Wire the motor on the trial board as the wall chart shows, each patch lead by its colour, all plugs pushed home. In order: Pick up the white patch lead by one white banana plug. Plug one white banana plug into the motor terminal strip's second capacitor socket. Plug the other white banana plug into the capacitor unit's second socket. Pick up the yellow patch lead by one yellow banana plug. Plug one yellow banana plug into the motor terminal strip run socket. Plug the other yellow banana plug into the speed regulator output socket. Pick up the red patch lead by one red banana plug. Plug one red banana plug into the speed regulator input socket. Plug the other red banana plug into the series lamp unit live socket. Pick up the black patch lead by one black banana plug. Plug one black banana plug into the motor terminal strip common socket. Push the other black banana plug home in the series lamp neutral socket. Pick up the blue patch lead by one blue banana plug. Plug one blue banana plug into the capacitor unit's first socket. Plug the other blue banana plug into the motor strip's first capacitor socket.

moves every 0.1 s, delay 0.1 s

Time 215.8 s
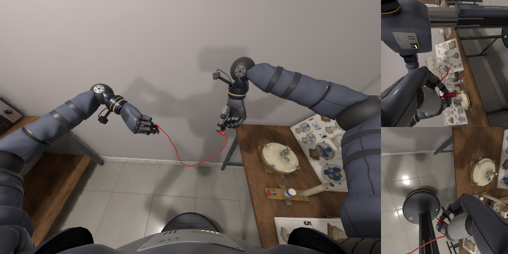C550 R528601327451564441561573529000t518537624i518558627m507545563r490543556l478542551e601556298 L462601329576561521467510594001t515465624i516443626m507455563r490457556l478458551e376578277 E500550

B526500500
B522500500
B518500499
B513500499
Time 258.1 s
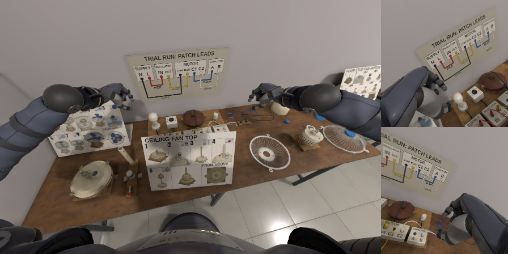C550 R560587351474592530501470595014t515526625i515568626m506543574r490541566l478539559e630556264 L435587352525592530499531405014t515474624i515433625m506456574r490460566l478461560e365580262 E500550

L499500500 B442503441
B449503449
L499501501 B457502459
L498502503 B468501470
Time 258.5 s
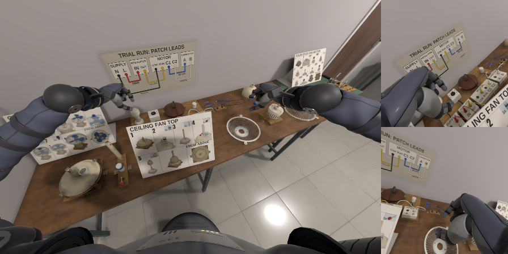C550 R560587351474592530501469595014t515526625i515568626m506543574r490541566l478539559e631556263 L435587352525592531499532405014t515474624i515433625m506456574r490460566l478461560e366580263 E500550

R497501504 L497502503 B481501483
B495500493
R498502505 L498502504499500500500 B508500500
B521500502
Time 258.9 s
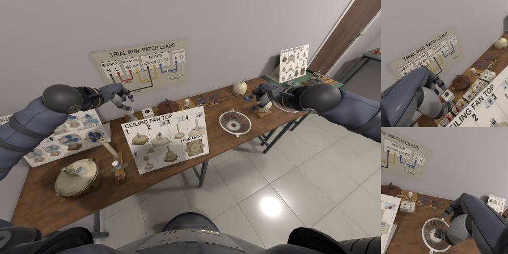C550 R560587351474592530501469595014t515526625i515568626m506543574r490541566l478539559e632556258 L435587352526592531499532405014t515474624i515433625m506456574r490460566l478461560e367580263 E500550

L500502504 B534500502
B544500503
B552501504
B559501505
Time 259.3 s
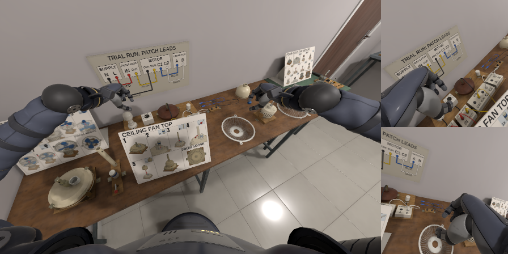C550 R560587351474592530501469595014t515526625i515568626m506543574r490541566l478539559e632556255 L435587352525592530499531405014t515474624i515433625m506456574r490460566l478461560e367580260 E500550

B563500504
B563500504
B561500506
B556501506
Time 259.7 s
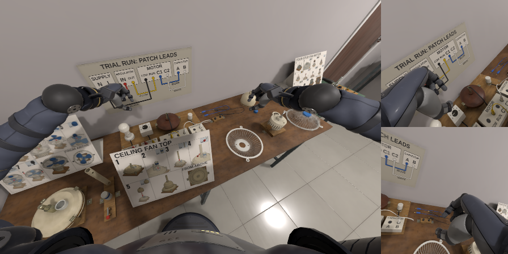C550 R560587350474592530501470595014t515526625i515568626m506543574r490541566l478539559e632556254 L435588351525592530499531405014t515474624i515433625m506456574r490460566l478461560e367580258 E500550

B548500505
B538500503
B527500502
B515500502
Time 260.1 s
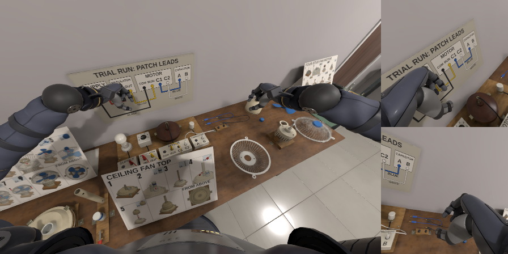C551 R560588350474592529501470595014t515526625i515568626m506543574r490541566l478539559e632556255 L435588351525592529499531405014t515474624i515433625m506456574r490460566l478461560e367580259 E500550

B505500504
B500500513
B499500526
R498500500 L498500500 B499500538
